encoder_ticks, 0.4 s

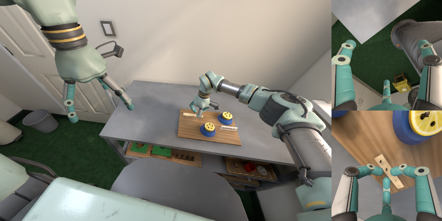R joints 84 15 -95 68 -123 98 82, 590 -81 897, 0 0 -100, -53 85 0, 18, tips 0 -17 133, 15 9 133, -15 8 132. L joints -17 131 49 130 -75 99 -60, 295 246 1205, 0 0 -100, 0 -100 0, 142, tips 0 82 147, 71 -41 147, -71 -41 147. Torso joints 394. Base. Camera 103 18 1428, 66 14 -74, 22 -98 0
3002,2223,968,2826,647,3161,2979,18,0,-17,133,15,9,133,-15,8,132,1852,3538,2610,3525,1195,3176,1370,142,0,82,147,71,-41,147,-71,-41,147,394,0,0,2048

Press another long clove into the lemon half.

2987,2218,966,2814,643,3147,2979,6,0,-10,133,9,5,133,-9,6,132,1852,3538,2610,3525,1195,3176,1370,142,0,82,147,71,-41,147,-71,-41,147,394,0,0,2048
